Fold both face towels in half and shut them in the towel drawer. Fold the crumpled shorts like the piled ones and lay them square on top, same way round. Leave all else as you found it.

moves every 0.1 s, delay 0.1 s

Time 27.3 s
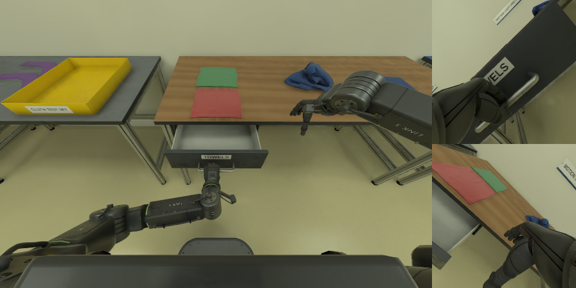C552 R575591343500600500500500600081t513490603i518589604m503590605r489590602l476588586e626552263 L502650325500587550499550413000t514463603i518452604m503453604r490449602l477448592e426619267 E500552

L499497490
L499497490
L499497490
L499497490
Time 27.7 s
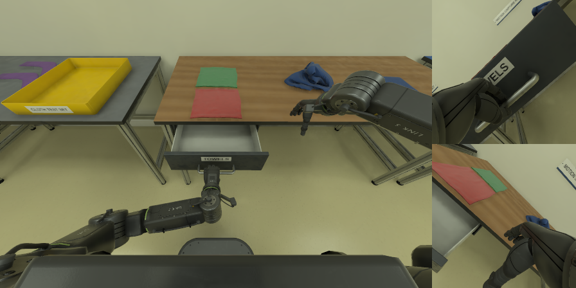C552 R575591343500600500500500600081t513490603i518589604m503590605r489590602l476588586e626552263 L502650323500587550499550413000t514463603i518452604m503453604r490449602l477448592e426621264 E500552

L499497490
L499497490
L499497491
L499497491
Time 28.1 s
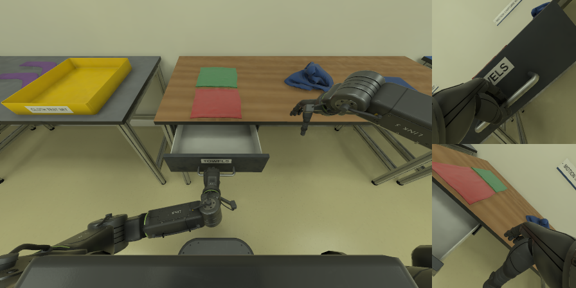C552 R575591343500600500500500600081t513490603i518589604m503590605r489590602l476588586e626552263 L502650320500587550499550413000t514463603i518452604m503453604r490449602l477448592e426622262 E500552

L499497490
L499497490
L499497490
L499497490
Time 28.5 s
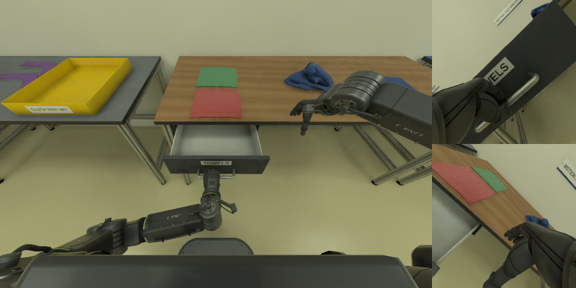C552 R575591343500600500500500600081t513490603i518589604m503590605r489590602l476588586e626552263 L502650318500587550499550413000t514463603i518452604m503453604r490449602l477448592e426623259 E500552

L499497490
L499497490
L499497490
L499497491
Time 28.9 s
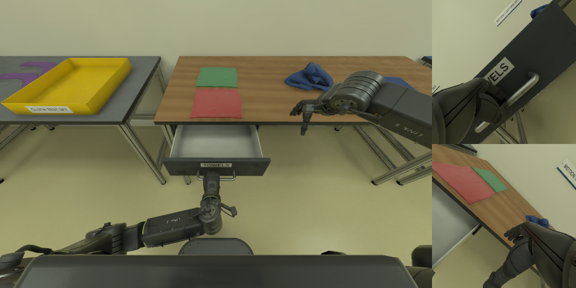C552 R575591343500600500500500600081t513490603i518589604m503590605r489590602l476588586e626552263 L502650315500587550499550413000t514463603i518452604m503453604r490449602l477448592e426624256 E500552

L499497491
L499497490
L499497490
L499497490
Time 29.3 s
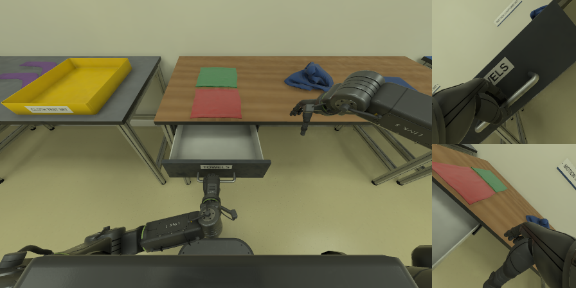C552 R575591343500600500500500600081t513490603i518589604m503590605r489590602l476588586e626552263 L502650313500587550499550413000t514463603i518452604m503453604r490449602l477448592e426625254 E500552

L499497492
hold
hold
hold
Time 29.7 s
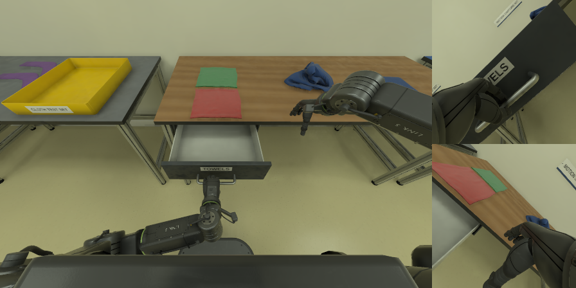C552 R575591343500600500500500600081t513490603i518589604m503590605r489590602l476588586e626552263 L502650311500587550498550413000t514463603i518452604m503453604r490449602l477448592e426625252 E500552

L499499499500500500500
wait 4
L499499499500500500500
hold
hold
hold
Lt503478488i499511495m500504498
Lt501490495i499505498m500502499r500501500l500501500
Lt500501500i500499500m500499500r500499500l500499500
Lt500501500
Lt500501500i500498500m500498500r500498500l500498500
Lt500501500i500498500m500498500r500497500l500498500
Lt500503500i500496500m500496500r500496500l500496500
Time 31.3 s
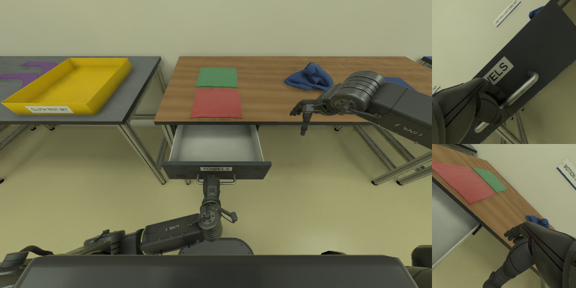C551 R575591343500600500500500600081t513490603i518589604m503590605r489590602l476588586e626552264 L502651311500587550498550413000t514464603i518451604m503453604r490449602l477446592e427625252 E500552

Lt499514500i500489500m500491500r500491500l500493500
Lt499516501i500491501m500488501r500493500
Lt499512501i499494501m500492501r500496500
Li499499501m500497501
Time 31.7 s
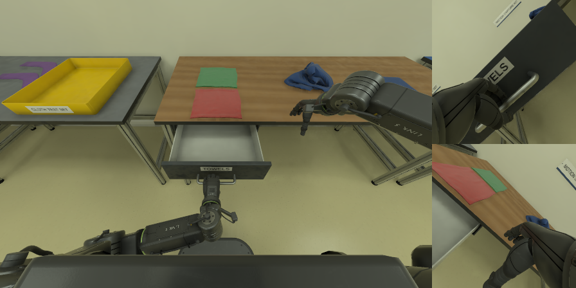C551 R575591343500600500500500600081t513490603i518589604m503590605r489590602l476588586e626552264 L502650311500587550498550413019t513475603i518442605m503444604r490441602l477440592e427625252 E500552

hold
Li500501500
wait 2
L500490494501500498500e502503487
L499480489e502505478
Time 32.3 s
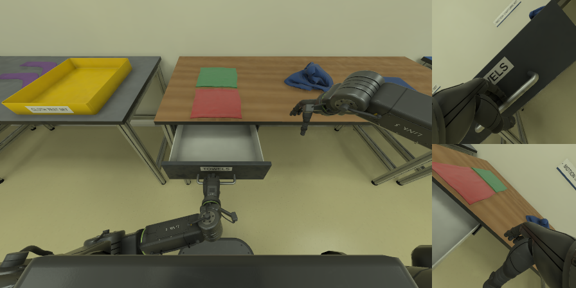C551 R575591343500600500500500600081t513490603i518589604m503590605r489590602l476588586e626552264 L502650311500587550498550413026t513480604i518441606m503441605r490441602l477439592e427625252 E500552

L499471487501505498500e497504475
L498467490501510499500e490500483
L497467494500514499500e481493500
L497468497500516500500e476489511
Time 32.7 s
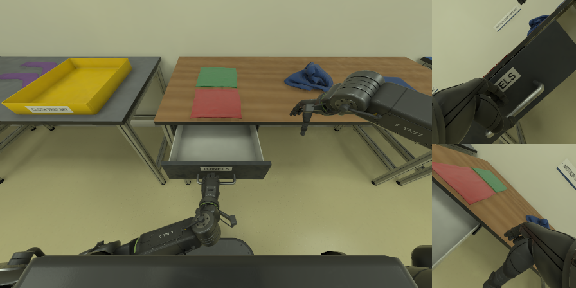C551 R575591343500600500500500600081t513490603i518589604m503590605r489590602l476588586e626552264 L502641308505587550494550414026t513480604i518441606m503441605r490441602l477439592e426626245 E500552

L497469498500517500500e474486518
L498469499501517500500e475485519
L498467500501518500500
L498466501500518500500
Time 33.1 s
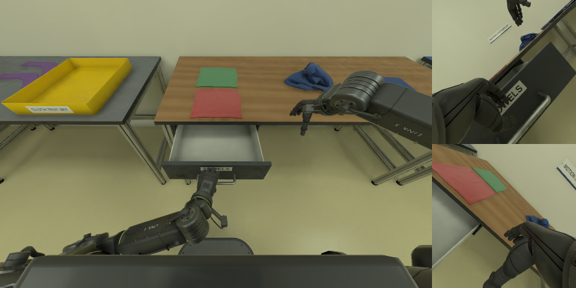C551 R575591343500600500500500600081t513490603i518589604m503590605r489590602l476588586e626552264 L501631307514587548477550416026t513480604i518441606m503441605r490441602l477439592e418623250 E500552

L498466503500518500500
L498468505500516499500
L498471509498511500500
L497474514496506501500
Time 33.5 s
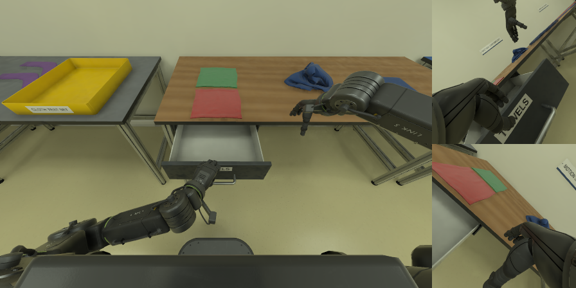C551 R575591343500600500500500600081t513490603i518589604m503590605r489590602l476588586e626552264 L501620309523587544461550422026t513480604i518441606m503441605r490441602l477439592e411616257 E500552

L494477524493500503500
L491480535492495504500e508486538
L489483543492493504500e509484538
L488485546492493504500
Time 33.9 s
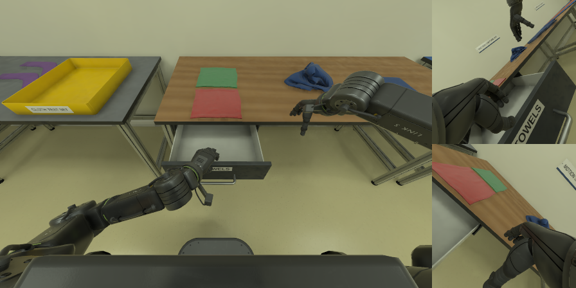C551 R575591343500600500500500600081t513490603i518589604m503590605r489590602l476588586e626552264 L499613317520590538460543419026t513480604i518441606m503441605r490441602l477439592e411612267 E500552

L489489541494494503500
L490492533495495502500
L493495520
hold
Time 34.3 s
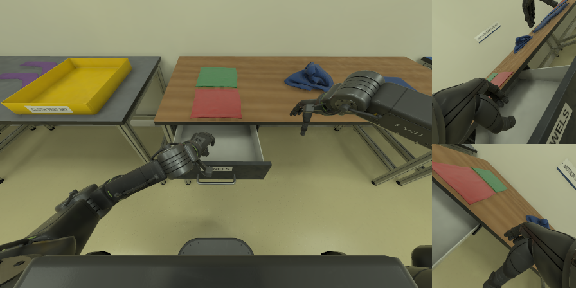C552 R575591343500600500500500600081t513490603i518589604m503590605r489590602l476588586e626552263 L496610330515594532464535414026t513480604i518441606m503441605r490441602l477439592e413607277 E500552

hold
hold
hold
B504500500
B515500499
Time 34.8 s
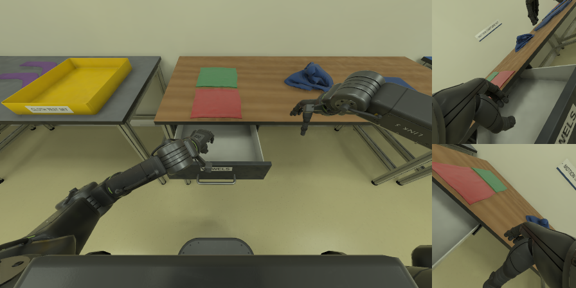C551 R575591343500600500500500600081t513490603i518589604m503590605r489590602l476588586e626552263 L495610332515594531465535413026t513480604i518441606m503441605r490441602l477439592e413606278 E500552

B529500498
B540500497
B545500496
B542500496
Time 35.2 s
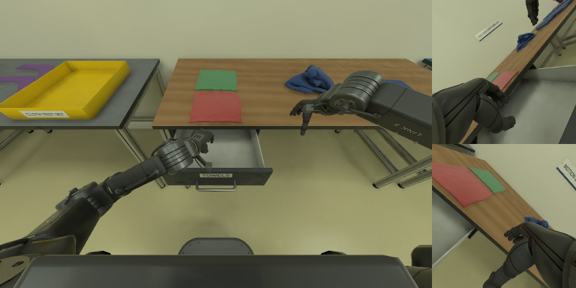C551 R575591344500600500500500600081t513490603i518589604m503590605r489590602l476588586e626552265 L495610332515594532465535413026t513480604i518441606m503441605r490441602l477439592e413606279 E500552

B532500497
B517500499
hold
hold
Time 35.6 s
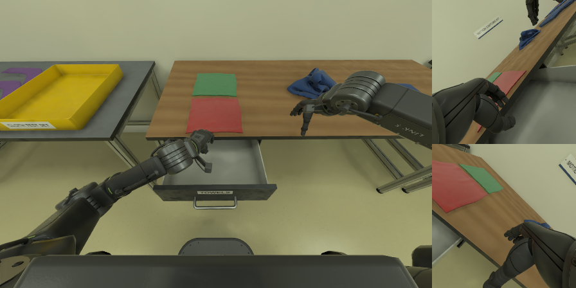C552 R575591342500600499500501600081t513490603i518589604m503590605r489590602l476588586e626552261 L495610331515594531465534413026t513480604i518441606m503441605r490441602l477439592e413606276 E500552

hold
hold
hold
hold
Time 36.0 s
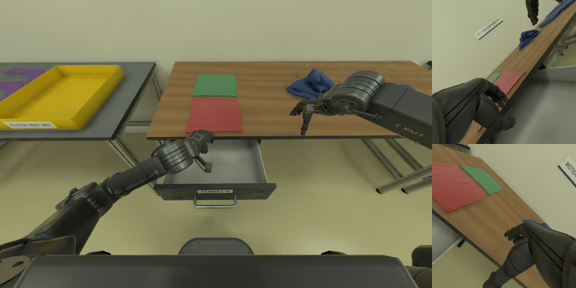C551 R575591343500600500500500600081t513490603i518589604m503590605r489590602l476588586e626552264 L495610332515594532465535413026t513480604i518441606m503441605r490441602l477439592e413606278 E500552

hold
hold
hold
hold
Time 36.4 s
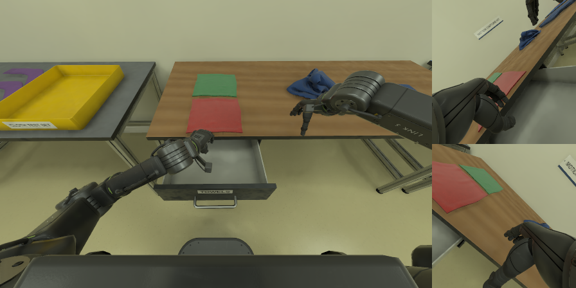C551 R575591343500600500500500600081t513490603i518589604m503590605r489590602l476588586e626552264 L495610332515594532465535413026t513480604i518441606m503441605r490441602l477439592e413606278 E500552

R490499504t500504501i500496501m500496500r500496500l500497502 L496496507498498500500t500504500i500496500m500496500r500496501l500496500
R479499509t500509501i500491501m500491500r500491500l500493504 L492492515496496501500t500510500i500490500m500490500r500490501l500490500e495480518
R465500517t500511501i500488501m500488500r500488500l500491504 L487487527494494502500t500513501i500487500m500487500r500488500l500488499e489458532
R456502523t500513500i500488500m500488500r500488500l501490504 L483485536492491503500t500510500r500491500l500491499e486444539
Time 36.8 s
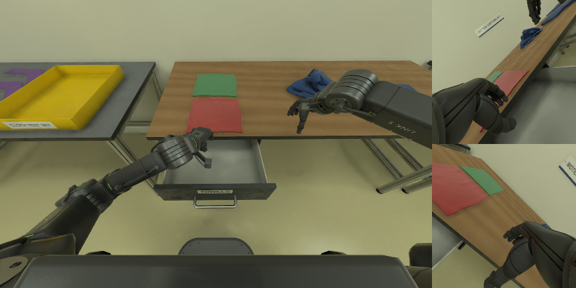C551 R571591345500600500500500600075t513496604i518582606m503584605r490584602l476583588e625552266 L494609335513595529467532411038t513486604i518435606m503435605r490435603l477432592e413605280 E500552

R451504527t500503500i500499500m500499500r500494500l501496502 L480484541491490503500e490444536
R451505529t500514500i500494500m500497500r500495500l500496502 L480484542490489503500t500502500r500498500e496450530
R452505530t500503500i500497500m500496500r500497500e464494544 L481487542490489503500e502459525
R454506531t500510500i500495500m500496500e462492541 L483489542490490503500e505462522
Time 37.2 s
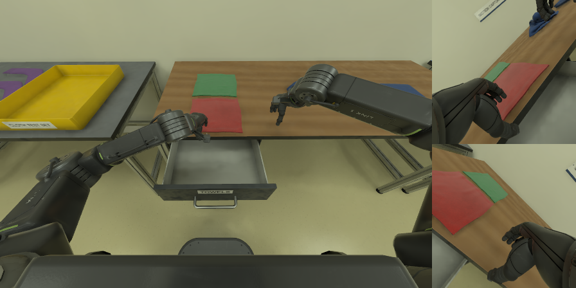C552 R556592354500600499500501600056t513507605i518574606m503577605r490574602l477576591e616552280 L488604348507598520476521405053t512493604i518428606m503428605r490428602l477426591e410588291 E500552

R457507533t501520496i500489499m500492499 L484493543491490503500e507464520
R459508534t500497500i500500499m500498500l500501500 L484495543492491502500e508464518
R462509535i500502500 L485499543493491502500e510464517
R463511536 L487501544495492501500e513467516
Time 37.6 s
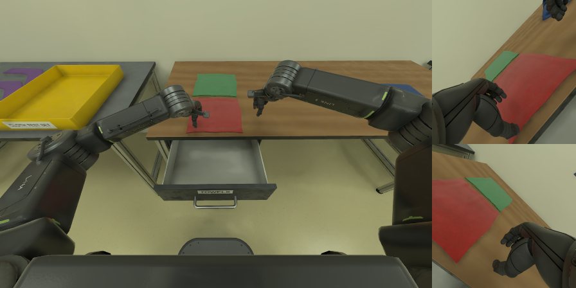C552 R542595365500600499500501600040t513517604i518568605m503571605r490573602l476575592e604550293 L483602362502599510486510401053t512493605i518428606m503428605r490428602l477426591e412575298 E500552

R465515538t500494500 L490503545496493501500e519473516
R467518538 L492505546496493500500e524482515
R470521537 L495507544496494500500e530491515
R474521534 L496508540497495500500
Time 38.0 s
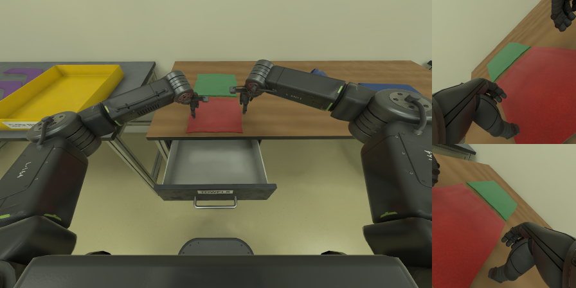C552 R531600378500600499500501600053t513507605i518572606m503572605r490573602l477575592e590552303 L480604377501600503494504400053t512493605i518428606m503428605r490428602l477426591e417565303 E500552

R479518528 L498508532498496501500
R485514521 L499507524499497501500
R491508513 L500505514
L501502506500499500500
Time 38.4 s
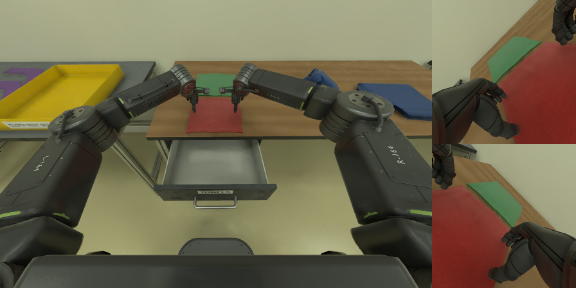C552 R524606387500600499500501600053t513506605i518572606m503572605r490573602l477575592e577556308 L479606387500600500499500400053t512493605i518428606m503428605r490428602l477426591e427564307 E500552

hold
hold
L500500498
hold
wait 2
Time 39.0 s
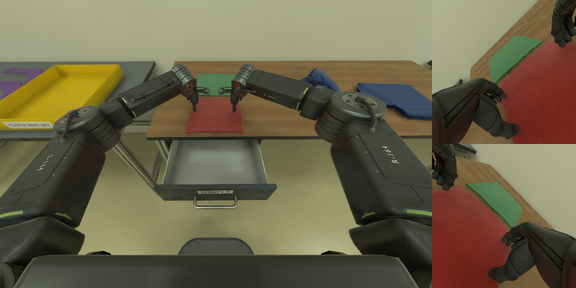C552 R523607388500600500500500600053t513506605i518572606m503572605r490573602l477575592e574556308 L479607388500600500500500400053t512493605i518428606m503428605r490428602l477426591e428565307 E500552

R501498498 L501500498
hold
hold
hold
R500505499 L501504499
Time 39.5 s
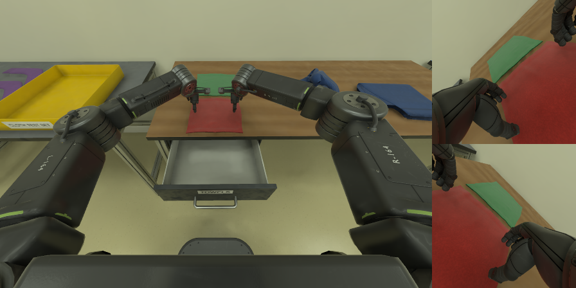C552 R523607388500600500500500600053t513506605i518572606m503572605r490573602l477575592e575556308 L479607388500600500500500400053t512493605i518428606m503428605r490428602l477426591e428565307 E500552

R501510499 L501509499
R501514499 L501513499
R502515499 L501515499
R501515498 L501515499
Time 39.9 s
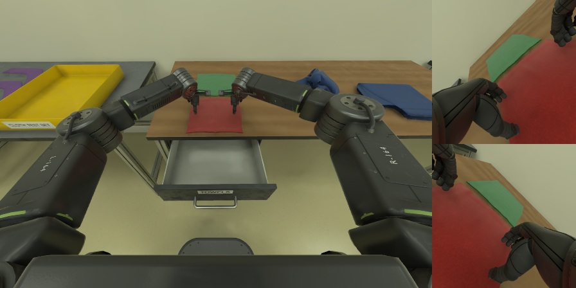C552 R524610388500600500500500600053t513506605i518572606m503572605r490573602l477575592e575558308 L479610388500600500500500400053t512493605i518428606m503428605r490428602l477426591e429566307 E500552

R501515498 L501514499
R501510498501499500500 L500510499501500501500
R501505499
hold
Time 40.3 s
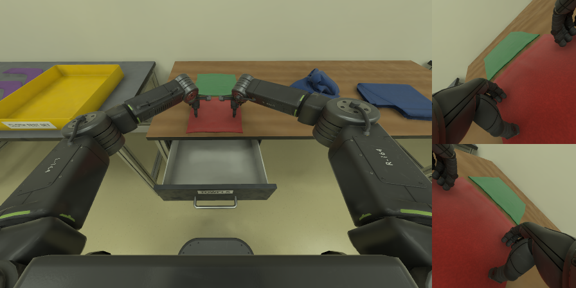C552 R524615388500600500500500600053t513506605i518572606m503572605r490573602l477575592e575560308 L480615388500600500500500400053t512493605i518428606m503428605r490428602l477426591e429568307 E500552

R500500499500500500500 L500499498500500500500
hold
L500499499
hold
R500500499 L500500499
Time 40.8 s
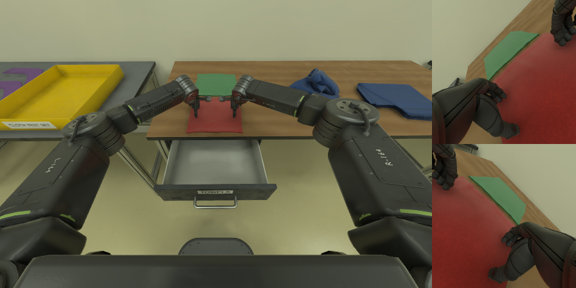C552 R524615388500600500500500600053t513506605i518572606m503572605r490573602l477575592e575560308 L480615388499600500500500400053t512493605i518428606m503428605r490428602l477426591e429569307 E500552

R500502499 L500501499
R500503498 L500503499
R500503498 L500503499
R500503499 L500503499
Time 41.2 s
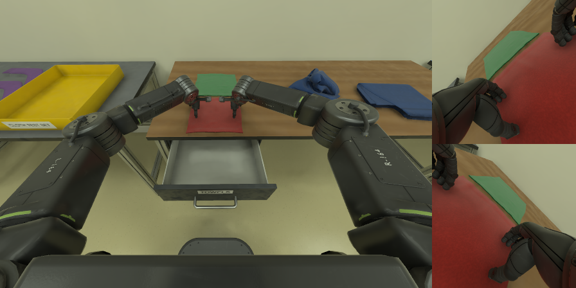C552 R524616388500600500500500600053t513506605i518572606m503572605r490573602l477575592e575561308 L480616388500600500500500400053t512493605i518428606m503428605r490428602l477426591e430569307 E500552

R500503499 L500502498
R500503499 L500503498
hold
hold
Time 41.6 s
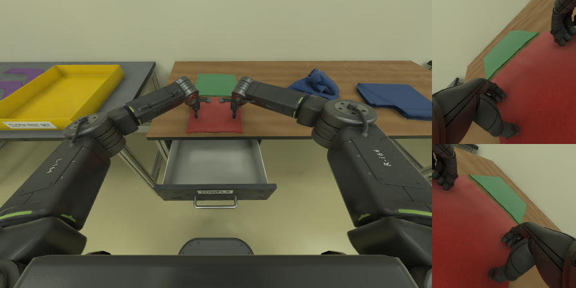C552 R524616389500600500500500600053t513507605i518572606m503572605r490573602l477575592e574561308 L480616388500600500500500400053t512493605i518428605m503427605r490428602l477426591e430569307 E500552

Lm500501500
Li500501500
hold
Rm500501500
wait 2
Rt500505500i500496500m500495500r500495500l500496500 Lt500496500i500505500m500505500r500505500l500506500
Rl500496500
Ri500496500r500495500l500497500 Lm500505500r500505500l500506500
Rt500505500i500495500m500495500r500495500l500500499 Lt500496500i500505500m500505500r500505500l500505500
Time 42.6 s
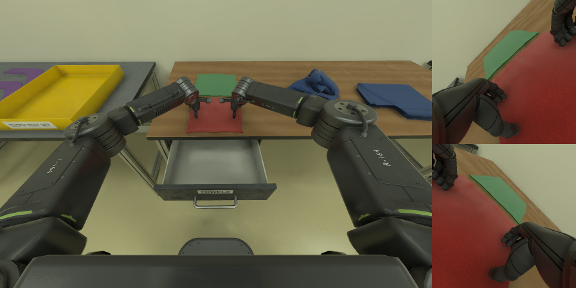C551 R524616389500600500500500600049t513508604i518570605m503569605r490569602l477571593e574561309 L480616389500600500500500400049t512492605i518430605m503430605r490431602l477431592e430570307 E500552

Rt500505500i500495500m500495500r500495500l500502498 Lt500496500i500505500m500505500r500505500l500506500
Ri500495500m500495500r500495500l499503498 Lt500496500i500505500m500505500r500505500l500506500
Rt500505500i500495500m500495500r500495500l499507498 Lt500495500i500505500m500505500r500505500l500505500
Ri500495500m500495500r500495500 L500501500i500505500m500505500r500505500l500505500
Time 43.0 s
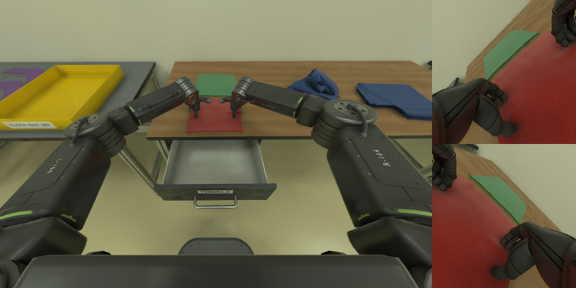C551 R524616389500600500500500600041t512511605i518566606m503565605r490564602l477569592e574561309 L480616389500600500500500400043t512490605i518435605m503435605r490437602l477437591e430570307 E500552

Rt500505500i500495500m500495500r500495500 Lt501495500i500505500m500505500r500505500l500505500
Rt500505500i500494500m500495500r500495500 L500502500t501495500i500506500m500504500r500505500l500505500
Rt500505500i500494500m500496500r500495500 L500502499t500495500i500506500m500504500r500505500l500505500
Rt500505500i500494500m500496500r500495500 Lt500494500i500506500m500504500r500505500l500505500
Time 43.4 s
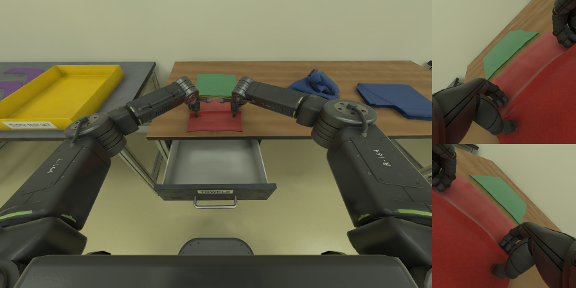C551 R524616389500600500500500600033t512514605i518561606m503559605r490558602l476576591e574561309 L480616389500600500500500400034t512487605i518440606m503441605r490443602l477443592e430570308 E500552

Rt500505500i500494500m500496500r500495500 Lt500494500i500506500m500504501r500505500l500505500
Rt500505500i500494500m500496501r500495500 Lt500494500i500506500m500504501r500505500l500504500
Rt500506500i500493500m500496501r500495500 Lt500493500i500507500m500505500r500505500l500504500
Ri500493499m500495500r500494500 Lt500493500i500507500m500506500r500505500l500505500
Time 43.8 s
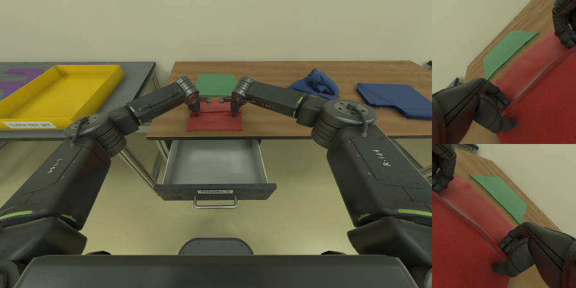C551 R524616389500600500500500600024t512518605i518554606m503555605r490552602l476576591e574561309 L480616389500600500500500400024t512482605i518446606m503445606r490449602l477449592e430570308 E500552

Rt500506500i500493500m500494500r500494500 Lt500493500i500507500m500506500r500505500
Rt500506500i500493500m500494500r500494500 Lt500493499i500508499m500505500r500506500l500505500
Rt500506500i500494500m500495500r500494500 Lt500492500i500508499m500506500r500506500l500505500
R500502499t500507499i500492498m500494499r500494500 Lt500492499i500508498m500506499r500506500l500505500
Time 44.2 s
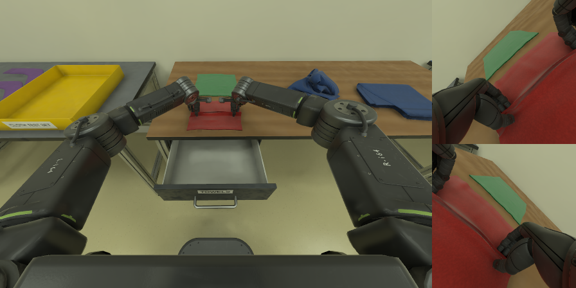C551 R524616389500600500500500600013t512522605i518547606m503548606r490545603l476576591e574561309 L480616389500600500500500400011t512476605i518454606m503452606r490455603l477454592e430570308 E500552

Rt500508500i500492498m500494500r500495499 Lr500505500l500505500
Rt500508499m500495500 Lt501497499m500506500
Rt500503499m500495500 Li499502500
Rt501512497i499494498m500497499r500499500l501499500 Lm500506499
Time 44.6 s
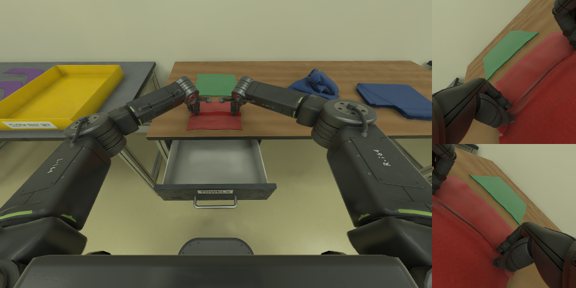C551 R524616389500600500500500600006t512524606i518542605m503543606r489539602l476576591e574561309 L480616389500600500500500400006t512475606i518457606m503456606r489460603l477460592e430570308 E500552

Rt502525491i498489495m501494496l501498501 Lt501486497i499506498m501502498r500501499
Rt504536485i497483492m501492495l500497501 Lt503474491i499512495m501505496
R501501499t505538481i498481490m501491494 Lt505463484i498517492m501508495
Rt505536482l500499500 Lt505462482i497518491m501510495
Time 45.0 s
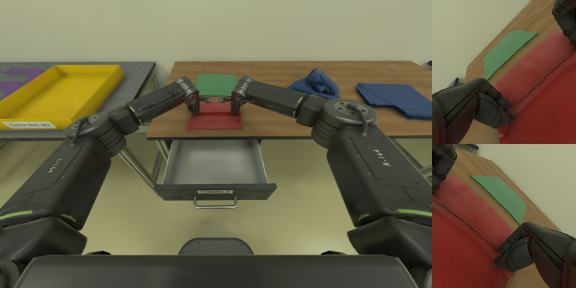C551 R524616389500600500500500600003t512526605i516542605m504542605r489538602l477574592e574561309 L480616389500600500500500400004t512475605i519458605m503458606r489461602l477460592e430570308 E500552

R501502500
Lt505463481i496519490
Rl500499500
L499502500
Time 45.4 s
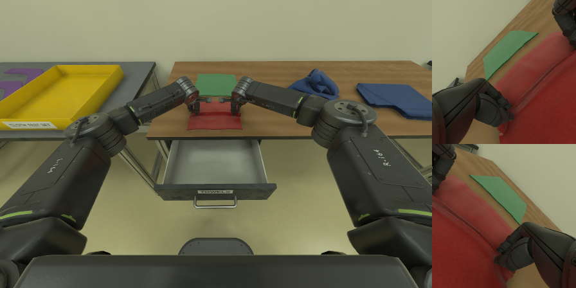C551 R524616389500600500500500600002t512528605i518542605m504542605r489538602l477572592e574561309 L480616389500600500500500400002t512472605i519458606m504458606r489461602l477460592e430570308 E500552

hold
R500503499
hold
hold
R501502500
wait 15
R500498499 L500498499
R500493499 L499493499
R501485499 L499485499
R501477498 L500477499m500511494
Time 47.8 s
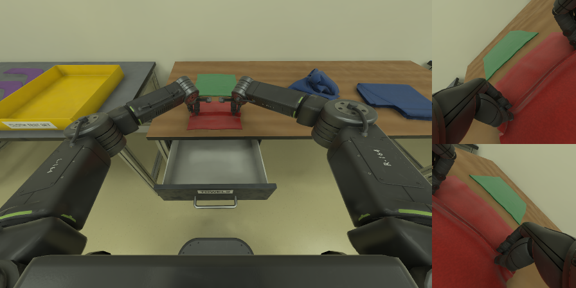C552 R524616388500600500500500600002t512528605i518542606m504542605r489538602l477572592e574561308 L480616388500600500500500400002t512472605i519458606m504457606r489461602l477460592e430569307 E500552

R501472497 L500473498
R500471498 L500472497
R500473498 L499472498
R500473499 L499472498
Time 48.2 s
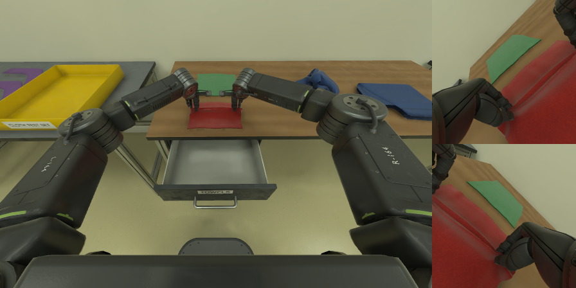C552 R524608388500600500500500600001t512528605i518542606m504542605r489538602l477572592e576557308 L480608388500600500500500400002t513472605i519458606m507458606r489461602l477460592e429566308 E500552

R500473498 L500473498
R500472498 L500473498
R500472498 L500473498e503485503
R500472498 L500472498e500480501
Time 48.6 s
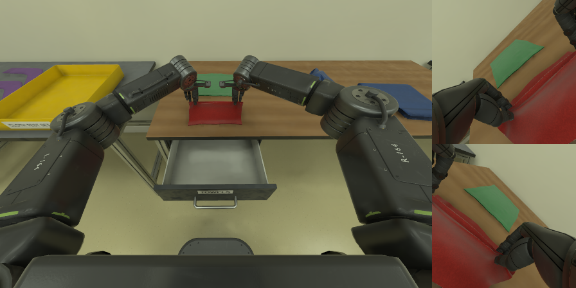C552 R524599388500600500500500600001t512528605i518542606m504542605r489538602l477572592e576553308 L480599388500600500500500400002t513472605i519458606m507458606r489461602l477460592e428562308 E500552

R501473498 L500472498e500476501
R500473498 L499473498e500475502
R500474498500501499500e497491499 L500474499e502475501
R500477498e495491501 L499476499e503476500
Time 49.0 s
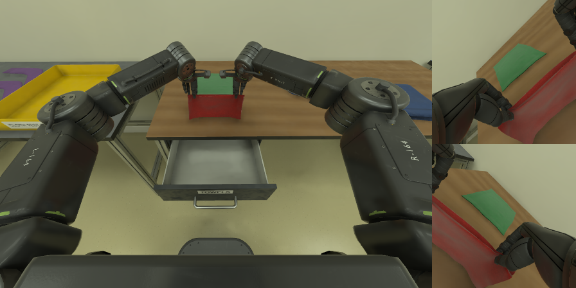C552 R524591388500600500500500600001t512528605i518542606m504542605r489538602l477572592e576548308 L480591388500600500500500400002t513472605i519458606m507458606r489461602l477460592e428555308 E500552

R500481498 L500481498e503479500
R500485499 L500485498e503483500
L500490498
R501495499
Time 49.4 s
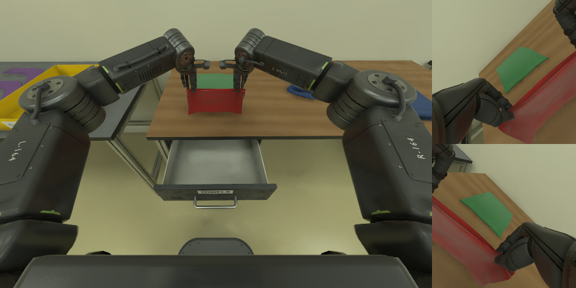C552 R524584387501600500500500600001t512528605i518542605m504542605r489538602l477572592e576545308 L480584388500600500500500400002t513472605i519458606m507458606r489461602l477460592e428547308 E500552

hold
hold
hold
hold
